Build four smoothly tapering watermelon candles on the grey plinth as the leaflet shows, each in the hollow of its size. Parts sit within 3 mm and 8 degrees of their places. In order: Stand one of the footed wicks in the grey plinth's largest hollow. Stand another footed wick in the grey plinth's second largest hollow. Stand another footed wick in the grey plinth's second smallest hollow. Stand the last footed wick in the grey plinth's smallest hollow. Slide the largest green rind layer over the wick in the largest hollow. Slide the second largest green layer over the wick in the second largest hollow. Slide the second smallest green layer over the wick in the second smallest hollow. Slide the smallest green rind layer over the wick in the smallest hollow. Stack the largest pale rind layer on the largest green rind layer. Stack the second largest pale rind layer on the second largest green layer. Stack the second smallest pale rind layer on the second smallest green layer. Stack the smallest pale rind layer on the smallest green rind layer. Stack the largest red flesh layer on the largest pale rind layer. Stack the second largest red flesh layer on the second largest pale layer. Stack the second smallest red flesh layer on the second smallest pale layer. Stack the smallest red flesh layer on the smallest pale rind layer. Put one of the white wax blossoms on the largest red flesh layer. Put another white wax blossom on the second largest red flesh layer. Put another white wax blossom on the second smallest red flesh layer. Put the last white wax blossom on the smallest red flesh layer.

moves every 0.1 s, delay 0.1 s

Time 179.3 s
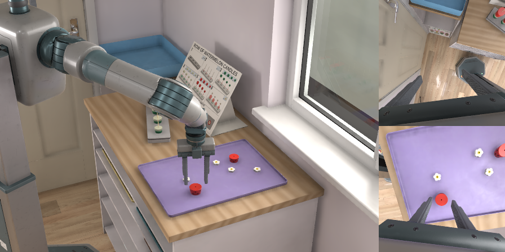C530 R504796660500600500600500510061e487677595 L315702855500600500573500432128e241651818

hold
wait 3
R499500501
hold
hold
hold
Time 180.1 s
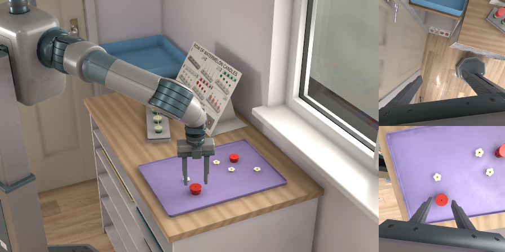C530 R504797661500600500600500510061e487677595 L315702855500600500573500432128e240651818

hold
R499505499
R498512499
R498517499
R499518500
R499514499
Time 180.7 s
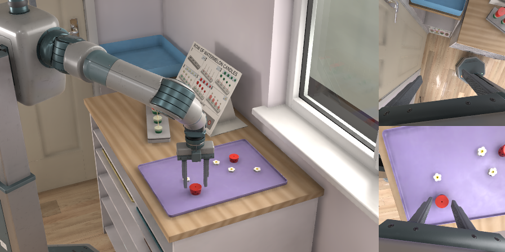C530 R504801661500600500600500510061e488678597 L315702855500600500573500432128e240651818

R499510500
R499505499
hold
hold
R500499500500500500477
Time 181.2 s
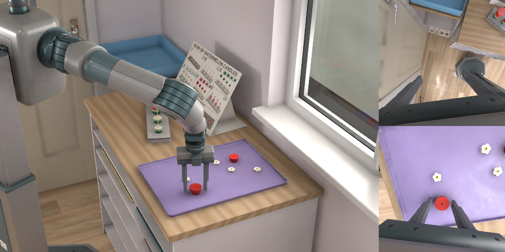C530 R503804661500600500600500510061e490679599 L315702855500600500573500432128e240651818

hold
hold
hold
R499498499
R499490500
R498482504
